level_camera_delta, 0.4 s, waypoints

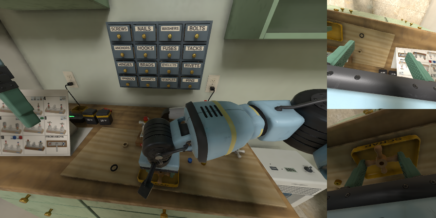R -9 396 206, 2 99 15, -99 0 12, 67. L -315 129 172, 0 100 0, -99 0 12, 110. Base. Head 7 32. Camera 453, 0 54 84, 100 0 0

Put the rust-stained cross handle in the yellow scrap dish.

R501514516500501500492 L500500500 B500500500
